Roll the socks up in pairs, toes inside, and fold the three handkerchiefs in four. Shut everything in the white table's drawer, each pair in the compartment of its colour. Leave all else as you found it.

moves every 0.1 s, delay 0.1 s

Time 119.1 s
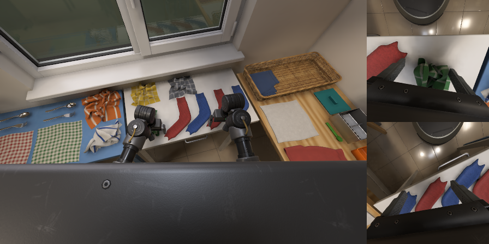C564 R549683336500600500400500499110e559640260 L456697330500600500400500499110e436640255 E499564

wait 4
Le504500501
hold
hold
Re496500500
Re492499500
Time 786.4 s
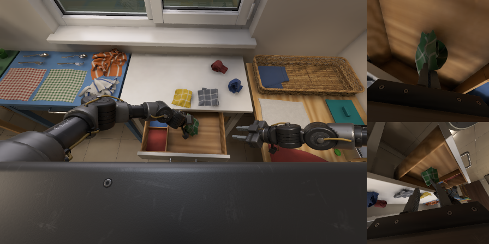C564 R559663317443574535448500415040e647573276 L505701348533588533406535503003e427608313 E500564

L488505503500500498500
L494503501
hold
L500500500
hold
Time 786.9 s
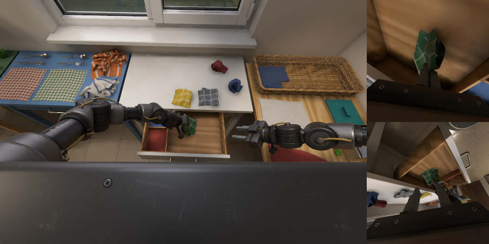C564 R559663317443574535448500415040e647573276 L501703349536587533407537503003e422609312 E500564

hold
L496502500500500499500
L493504501500500498500
L489506502500500497500
L486507503500500497500
L486508503500500496500
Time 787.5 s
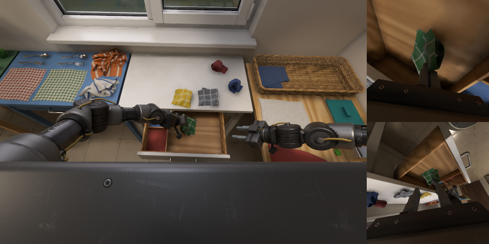C564 R559663317443574535448500415040e647573276 L499704349537587533408539503003e420610311 E500564

L487508503500500496500e491501497
L487508503500500496500
L488508504500500496500
L490507503500500497500
L493505502500500498500
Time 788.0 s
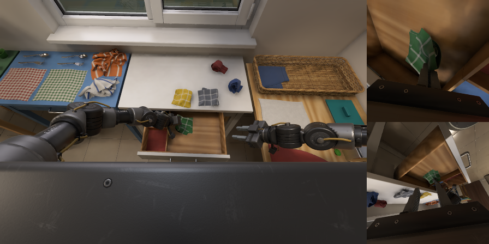C564 R559663317443574535448500415040e647573276 L492709351544584533411545503003e415611309 E500564

L496503500
hold
hold
hold
hold
L502499501500500500510
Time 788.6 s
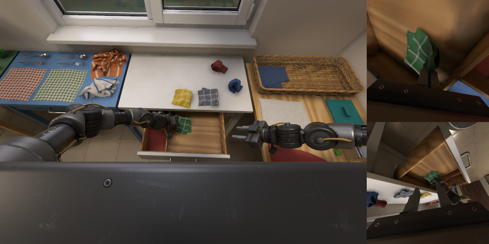C564 R559663317443574535448500415040e647573276 L490710351545583533412547503003e414612308 E500564

L503498501500500500516
L504497500
L505497500500500499511
L504497500
L502498500500500500500
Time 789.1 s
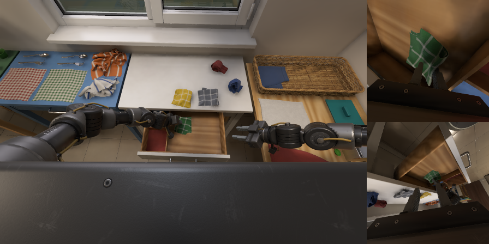C564 R559663317443574535448500415040e647573276 L491709351545583533412547503024e415612308 E500564

L501499500
L500500500
L495500500
L489499500
L484497500
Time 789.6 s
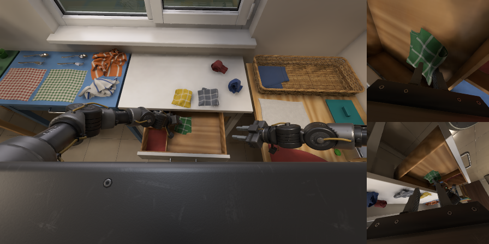C564 R559663317443574535448500415040e647573276 L490709352545583533412547503024e414612308 E500564

L482494500e483492502
L482490500
L486487499500500501500
L488484498500500502500
L490482498500500503500
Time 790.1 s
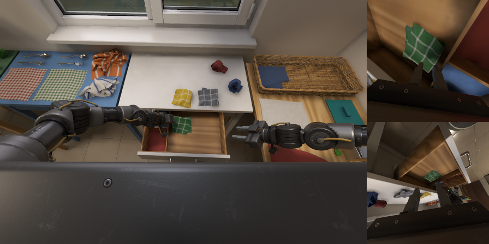C564 R559663317443574535448500415040e647573276 L482704351544583533411546503024e405608308 E500564

L491481497500500504500
L492481497500500504503
L492481497500500504500
L493481497500500504505e492485508
L494481497500500504500
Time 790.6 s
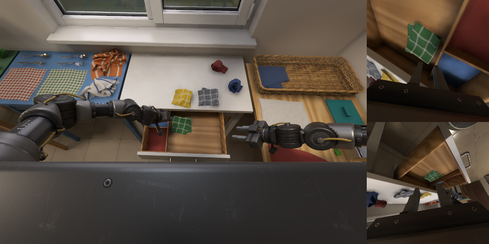C564 R559663317443574535448500415040e647573276 L478694350539586534408540503029e398602310 E500564

L494482496500500504500
L496485496499500503500
L498489498500500502500
L499495499500500502500
hold
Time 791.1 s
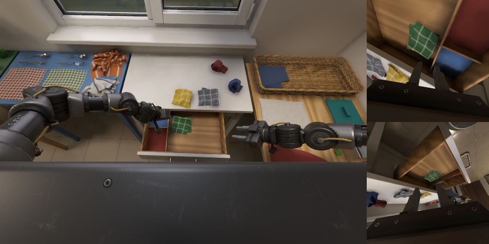C564 R559663317443574535448500415040e647573276 L475686348534588534407535503029e395596313 E500564

hold
hold
R499499506499504499500 L499497500501502500500
R499498513498508498500 L497494500502503501504
R499497520497511497500 L496491500502504502500
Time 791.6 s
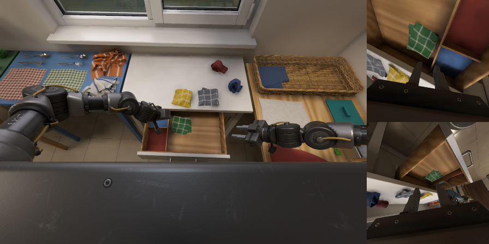C564 R559663319445575536445500417040e647573277 L475685348533588534406534504029e395595314 E500564

R499497524496513496503 L495490500503505503505
R498498525495514496500 L495490501503506503500
R498499524495514496500 L496490501503506503500
R498499525496514496500e485497527 L496489502503505503500
R497499524496514496500 L496490501503505503504
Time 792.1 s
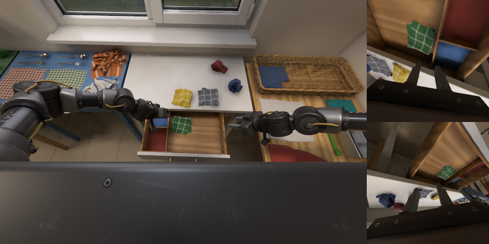C564 R559662330458581541428498431043e642574286 L473680349532588535405529514034e392592315 E500564

R497499524495514496500 L496491501503505503500
R497500524495515496500 L496491501503505503500
R497500523496515496503 L496491501503506503500e497490504
R496500523496514496500 L497491501503506503503e497490504
R496500523495512497500 L498491502503509503500e497490504
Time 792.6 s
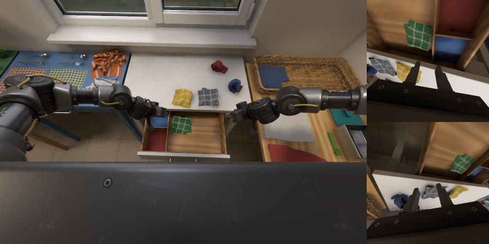C564 R557662344477587544411499455043e632572301 L470675349531587537406522526041e390587316 E500564

R495500523495510497500 L498492502503512503500e496490503
R494502522495509498500 L497492503503513503500e495489503
R494503522495509499500 L497492504503514503500e496489503
R493503522494508499500 L498493505503515503500e497489503
R493504521494508498500 L499493506503515503504e499489504
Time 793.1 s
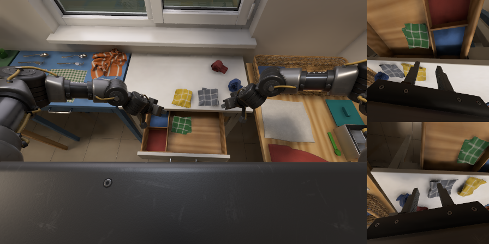C564 R554663356487591539404499472046e619570314 L469670351535587535414515548041e388582318 E500564

R492505521495508498500 L499493507503515503500e500488505
R492506521495508499500 L498494509503514503505
R492506522495508499500 L498494509503514504500
R492507521495508499503 L499494509503515504500
R491507521495508499500 L499494510503515503500
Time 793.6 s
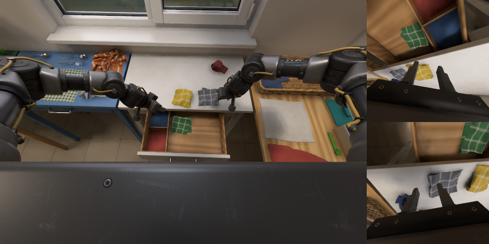C564 R550666367494595531401499485046e605571323 L468667355538587531427507568046e388576320 E500564

R491508520496508498500 L499494510502514503500
R493506516496506498500 L499496508502511503500
R495504510497504499500 L499497506502508502500
R498502505
R499501501500501500500
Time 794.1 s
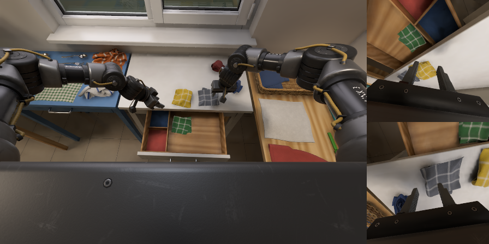C564 R546670376500597524400500498049e591573328 L468665359540588525445500584046e390572322 E500564

L501499500
hold
hold
hold
R501503502499500500500
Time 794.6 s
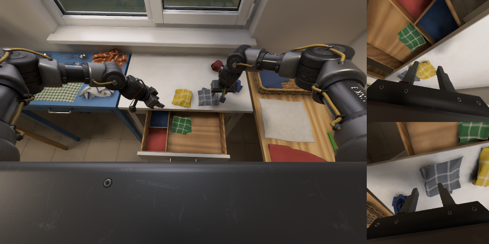C564 R546670376500597524400500498049e590574328 L468665360540588526445500584046e390571322 E500564

R501506505498500500500
R501510507496500500500
R501513507495500500500
R501515505496499500500
R501514504496500500500e483505502
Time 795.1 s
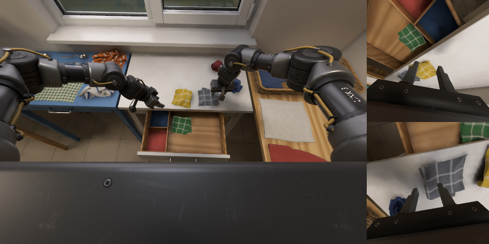C564 R547675379500598518400500498049e585576329 L468665360540588526445500584046e390571322 E500564

R500512502497500500500
R500508501
hold
R500501500500500500500
hold
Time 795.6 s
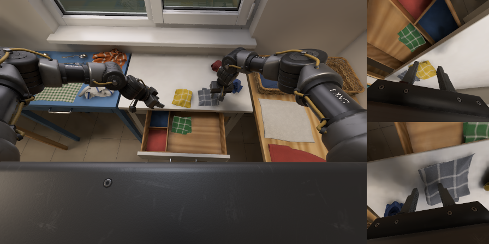C564 R547679380500599515400500498049e580578329 L468665360540588526445500584046e390571322 E500564

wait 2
R500501500
R500503500
R500505500
R500505500
R500505500
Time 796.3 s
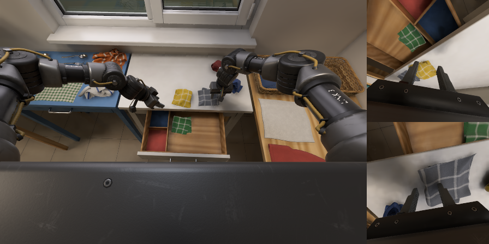C564 R547681380500599514400500498049e579579329 L468665360540588526445500584046e390571322 E500564

R500505499
R500505499
R500505500499500500500
R500500500500500500500
hold
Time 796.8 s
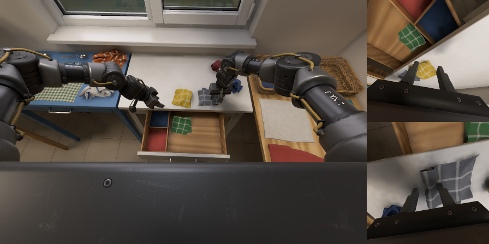C564 R547683380499599514400500498049e577581329 L468665360540588526445500584046e390571322 E500564

hold
hold
hold
hold
hold
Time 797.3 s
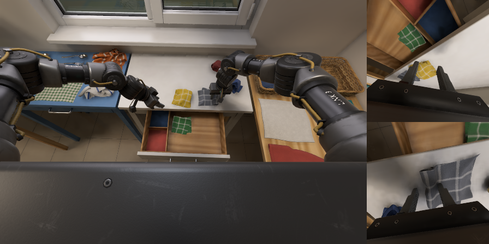C564 R547683380499599514400500498049e578581329 L468665360540588526445500584046e390571322 E500564

R500501500499500500500
R500502500499500500494
hold
hold
hold
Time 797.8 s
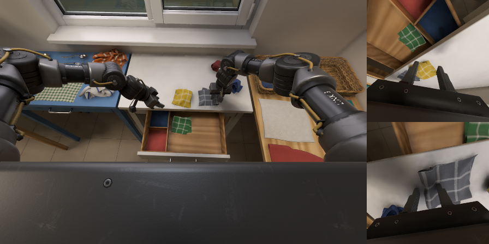C564 R546683380499599514400499498043e577581329 L468665360540588526445500584046e390571323 E500564

R501502500500500499494
hold
R501502500500500499494
hold
R501503500500500500496
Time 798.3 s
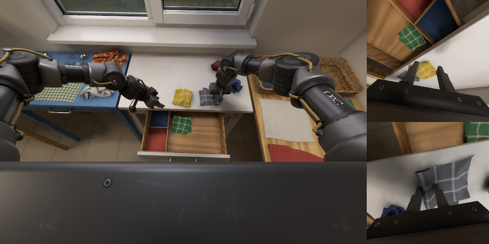C564 R546683380500599514400500497031e577581329 L468665360540588526445500584046e390571323 E500564

hold
R502503500500501500494
hold
R501503499500500499497
hold
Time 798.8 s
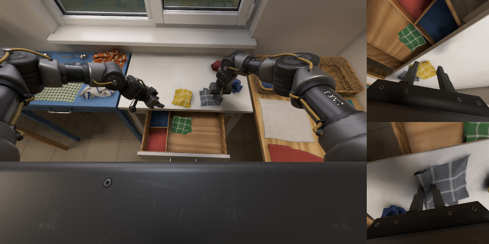C564 R546683380499599514400499498019e577581329 L468665360540588526445500584046e390571323 E500564

R501503500500500499494
hold
R501503499500500500495
hold
R500503500500500500497
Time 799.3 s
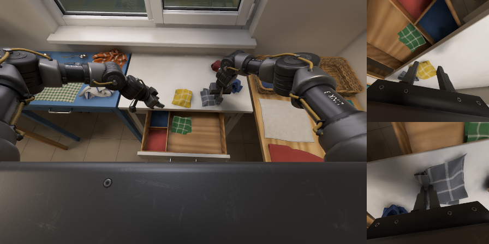C564 R547683380499599514400500498009e577581329 L468665360540588526445500584046e390571323 E500564

hold
hold
hold
R500499499499500500497
R498492499499500500504
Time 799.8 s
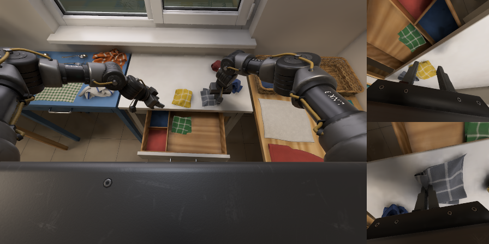C564 R546682380499599514400500498004e578581329 L468665360540588526445500584046e390571323 E500564

R498488499499500499504
R496481501
R495477500
R495477498499499500500
R495477498499498500500
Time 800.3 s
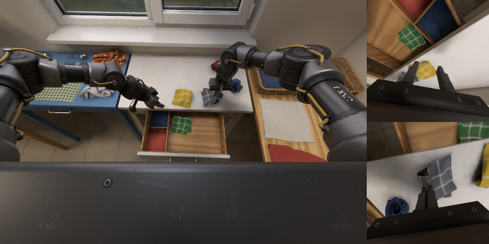C564 R544673380500599514400500498003e580576330 L468665360540588526445500584046e390571322 E500564

R495478498498498500500
R495478498498498500500
R495479497498498500500
R496480495498496500500e501484504
R496482493498494500500
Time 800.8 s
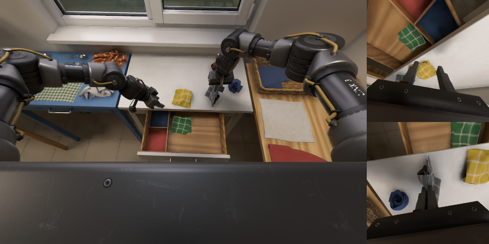C564 R542661378499599511400500494003e581569331 L468665360540588526445500584046e390571322 E500564

R498487493498492500500
R499492493498490500500
R500494493499488499500
R500494493499488499500
R500496492499488500500
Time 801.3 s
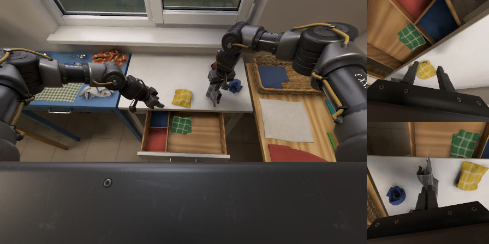C564 R541656375499600508402500478003e583563332 L468665360540588526445500584046e390572322 E500564

R500497491498489500500
R500498493499491500500
R500499495499494500500
R500500497499497500500
hold
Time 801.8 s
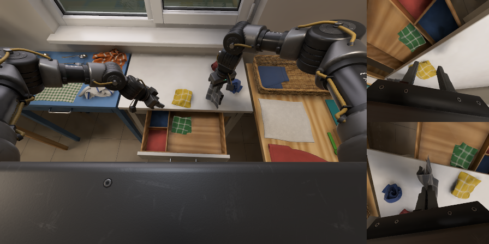C564 R541655371498600506408500461003e586562332 L468665360540588526445500584046e390572322 E500564

hold
hold
hold
hold
hold
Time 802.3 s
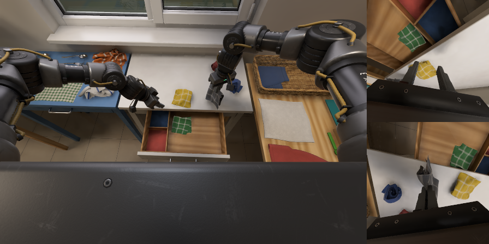C564 R541655371498600505408500461003e585562332 L468665360540588526445500584046e390572322 E500564

hold
hold
hold
R500500497501495500500
R499500493500490500500
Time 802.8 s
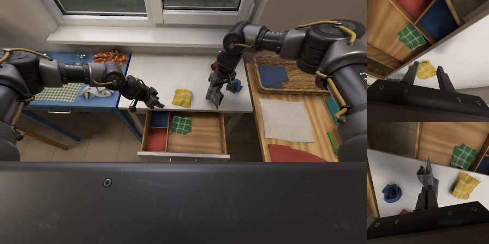C564 R541655371498600505408500460003e585562332 L468665360540588526445500584046e390572322 E500564

R499500489500486500500
R499500487500483500500
R499500487500482500500
R499499487499482499500
R499500487499482499500e503492500
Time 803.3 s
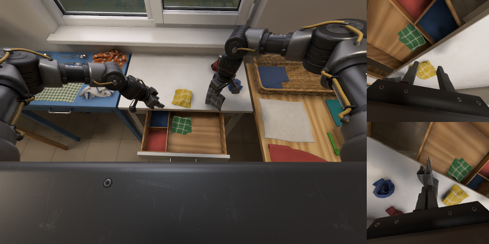C564 R540655366496600505421500438003e589561331 L468665360540588526445500584046e390572322 E500564

R499500486500482500500e504494500
R499500486500482500500
R499500487499482500500
R499500486499482499500
R499500487500482499500
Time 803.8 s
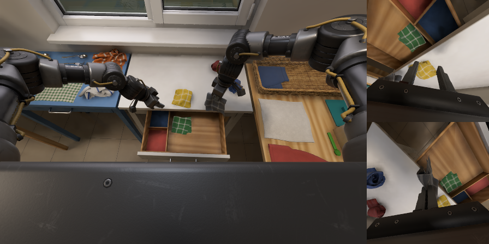C564 R540655358496600503449500414003e591559331 L468665360540588526445500584046e390572322 E500564

R499500487500482500500
R499500487500482500500
R499500487500482500500
R499500487499482499500
R499500487499482499500e499494501
